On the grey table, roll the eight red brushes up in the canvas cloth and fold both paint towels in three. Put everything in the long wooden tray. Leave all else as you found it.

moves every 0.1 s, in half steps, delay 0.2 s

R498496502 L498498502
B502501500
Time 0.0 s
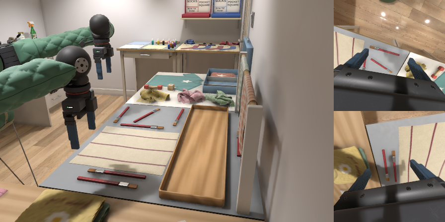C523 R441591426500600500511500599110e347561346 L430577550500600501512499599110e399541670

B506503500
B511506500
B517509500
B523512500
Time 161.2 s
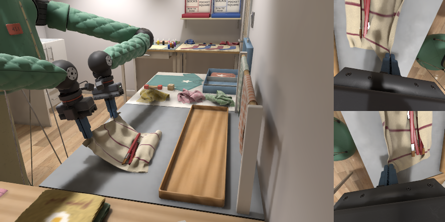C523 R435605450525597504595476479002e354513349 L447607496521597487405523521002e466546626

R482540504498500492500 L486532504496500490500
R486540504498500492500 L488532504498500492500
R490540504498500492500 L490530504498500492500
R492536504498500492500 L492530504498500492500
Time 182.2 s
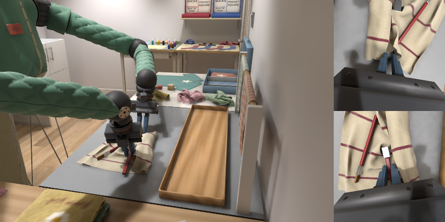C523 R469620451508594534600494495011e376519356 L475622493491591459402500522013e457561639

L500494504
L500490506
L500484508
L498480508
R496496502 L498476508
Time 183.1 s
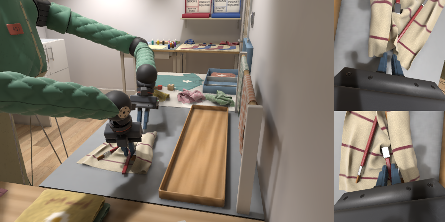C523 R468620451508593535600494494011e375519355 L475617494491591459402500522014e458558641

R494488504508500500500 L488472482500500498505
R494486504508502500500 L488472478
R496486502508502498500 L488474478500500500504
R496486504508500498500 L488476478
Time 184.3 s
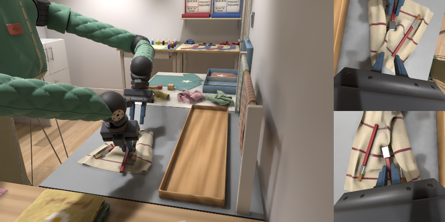C523 R467616452510589545599493492011e370519353 L471608486491590458402500522031e461556634

hold
hold
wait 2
R498496502500500500490 L500496500500506498500
L502498496500510494503
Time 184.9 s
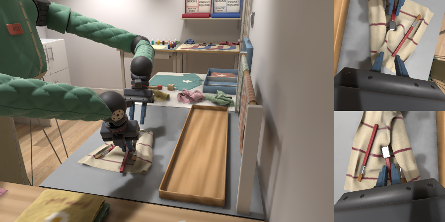C523 R467616452510589545599493492011e370519353 L471608486491590458402500522031e461556634

L506498490498518490500
L508498486498524488504
L510498484496528488500
L510498482496528486500e510490472
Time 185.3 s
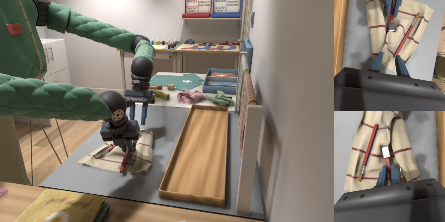C523 R467616452510589545599493492011e370519353 L473608483491591459407507535035e462555632

L506500484498526488500
L502498486498520490500
L498504490498514494500
L498506492498510496500
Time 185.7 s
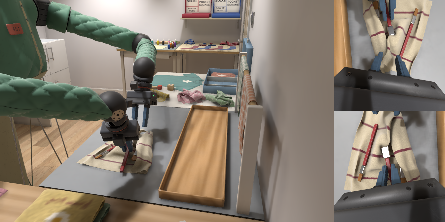C523 R467616452510589545599493492011e370519353 L474608480491591459414514549035e464552628

L496512492500506496500
L496514492500504496500
L496516492500504498500
L496516494498504498500
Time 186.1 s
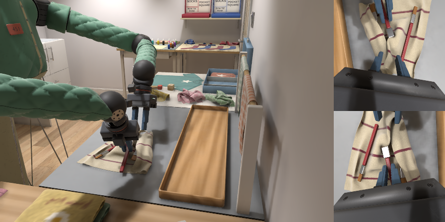C523 R467616452510589545599493492011e370519353 L474611477491591459418516554035e464553626

L496514496
L498508500
L498502500500502500500
hold
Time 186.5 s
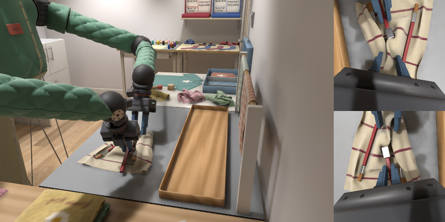C523 R467616452510589545599493492011e370519353 L474614476491591458419517555035e463555625

hold
L498496502500500500497
L498496502500500500497
L498496502500500500491
hold
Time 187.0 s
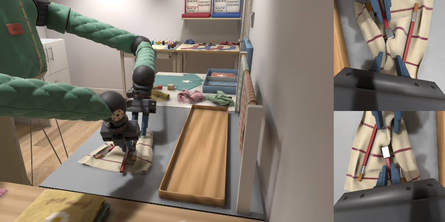C523 R467616452510589545599493492011e370519353 L473615476490591459419517556035e463555624

L498496502500500500492
hold
hold
hold
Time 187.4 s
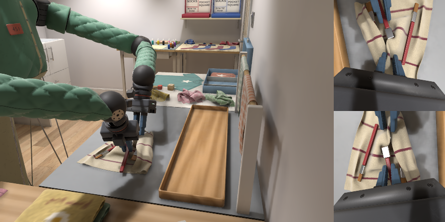C523 R467616452510589545599493492011e370519353 L473614476490591459419517556018e463555624

hold
hold
hold
hold
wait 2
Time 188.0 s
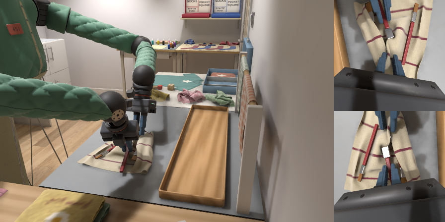C523 R467616452510589545599493492011e370519353 L473614476490591459419517556018e463555624

hold
hold
hold
hold
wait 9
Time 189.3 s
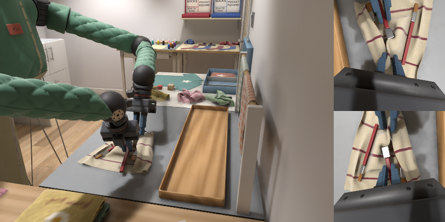C523 R467616452510589545599493492011e370519353 L473614476490591459419517556018e463555624

hold
hold
hold
hold
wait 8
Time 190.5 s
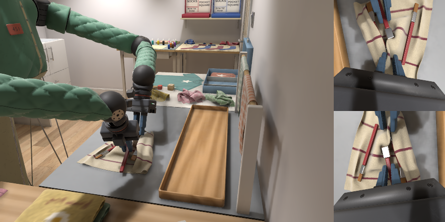C523 R467616452510589545599493492011e370519353 L473614476490591459419517556018e463555624

hold
hold
hold
hold
hold
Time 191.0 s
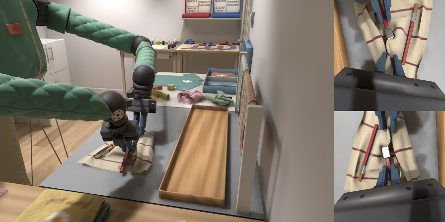C523 R467616452510589545599493492011e370519353 L473614476490591459419517556018e463555624

hold
hold
hold
hold
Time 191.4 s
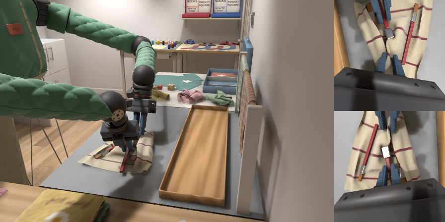C523 R467616452510589545599493492011e370519353 L473614476490591459419517556018e463555624

hold
hold
hold
hold
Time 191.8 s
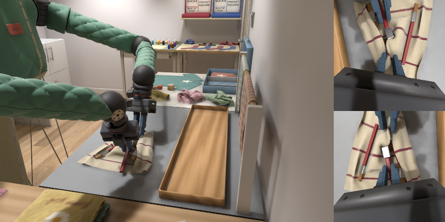C523 R467616452510589545599493492011e370519353 L473614476490591459419517556018e463555624

hold
hold
L500498502500500498491
hold
L498496502
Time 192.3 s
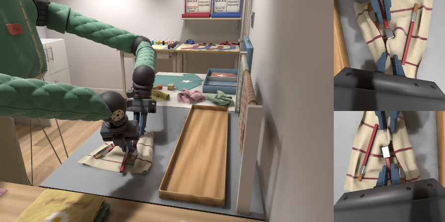C523 R467616452510589545599493492011e370519353 L474615476491591459419517556018e463555624

hold
L498496502500500500497
hold
hold
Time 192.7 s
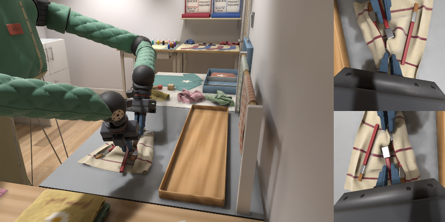C523 R467616452510589545599493492011e370519353 L474614476491591459419517556003e463555624

hold
hold
hold
hold
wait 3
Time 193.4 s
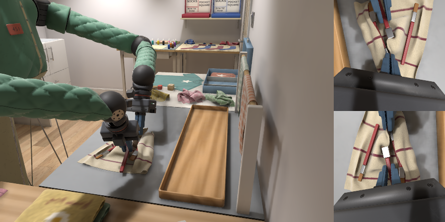C523 R467616452510589545599493492011e370519353 L474614476491591459419517556003e463555624

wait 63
R498496500 L498498504
L498496506
R498496498 L496496508
R498498496 L496496508
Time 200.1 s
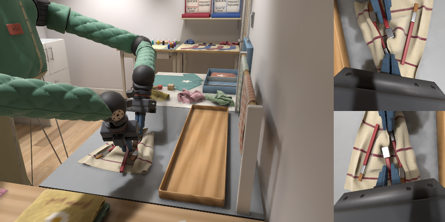C523 R467616452510589545599493493011e370519353 L474615477491591459419517556003e463555625

R496496496 L496496510
R496496496 L496496510
R498496496 L498496512
R498498494 L498496512
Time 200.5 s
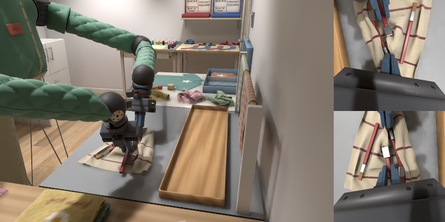C523 R467616451510589545599493492011e369519353 L473614478491591459419517556003e463555626

R498496494 L498494512
R498496494 L496494512
R498496496 L496496512
R496496496 L494496510
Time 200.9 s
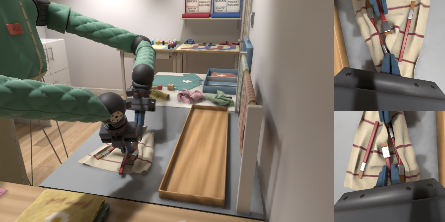C523 R467616449510589545599493492011e368519353 L473614480491591459419517556003e463555628

R496496496 L494496510
R498496496 L496496510
R498498496 L498496510
L498496508
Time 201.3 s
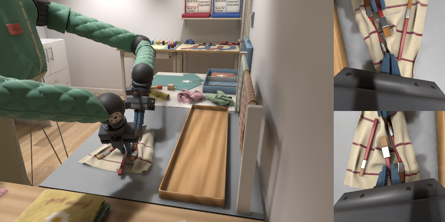C523 R466616448510589545599493492011e367519352 L472614482491591459419517556003e462555630

R498496498 L498496508
hold
R498496500 L498496504
hold
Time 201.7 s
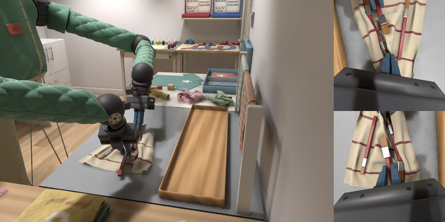C523 R466616447510589545599493492011e367519352 L472613483491591459419517556003e462554631

hold
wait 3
R498498502498502500500 L498498504500498500500
R496498502 L498498506
R492500502496504502500 L498500510502496502500
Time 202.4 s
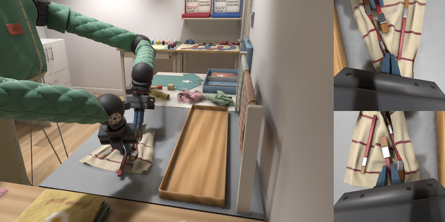C523 R466616447510589544599493492011e367519352 L472613483491591459419517556003e462554631

R490502502496506504500 L498500512504494502500
R488504504496508506500 L496500514506494502500
R488506504494510506500 L496500516508494500500
R486506504494510506500 L498502518508492502500
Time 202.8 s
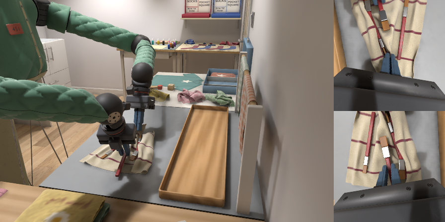C523 R465617447509590542599495488011e367519352 L472614485491592461417515553003e462554632

R486506504494510504500e518496506 L498502518508490502500
R486506504494510506500e520494506 L498502518508492502500
R488504504494510506500e514502504 L496500516508492500500
R488504504494508506500e516506506 L498502514506492502500
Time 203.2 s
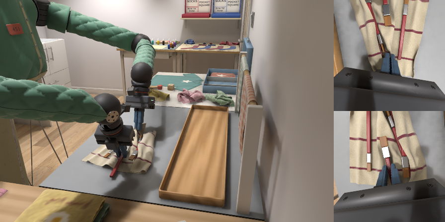C523 R462619447508593537598499480011e368518353 L472615489493594467413510549003e462553633

R488504504494508504500 L496502512506494502500
R492500504 L498500510504496500500
R494500502498504500510 L498498508502498500522
hold
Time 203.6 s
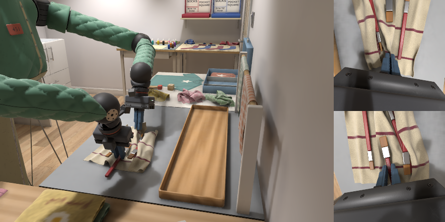C523 R461620448508594534597501476011e369518353 L472616491493595469411508545003e463552633

hold
hold
hold
hold
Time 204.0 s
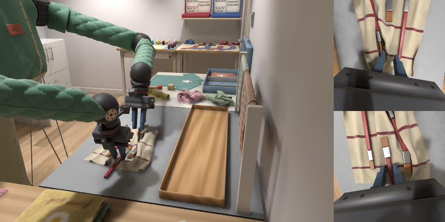C523 R460621448508594533597501475021e368518353 L472616491493595470411508545025e462552633

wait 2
R498488502 L498492504
R498480500 L498484504
R496470498 L500476506
R496466496 L500474508
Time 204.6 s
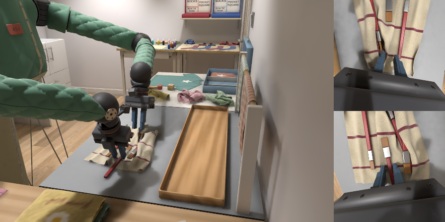C523 R460619447508594533597501475021e368517353 L472615491493595470411508545025e463552633

R496468496 L500476510
R496476498500500502503 L498480510500500500503
R488486500496500502500 L496488512504500498500
R478494504492500502504 L490494516508500498506
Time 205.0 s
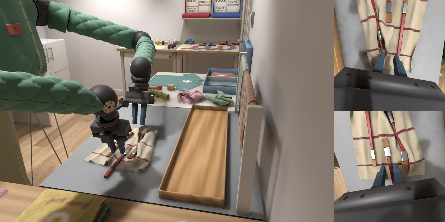C523 R460613446508594533597501475024e365516352 L472611493493595470411508545025e463550635

R460498510484502504500 L480498518514500496500
R446498512478504506505 L472500520518500496504
R436498516476504506500e518494506 L466500522522500496500
R432498516474504506505e520496506 L464498524524500494504
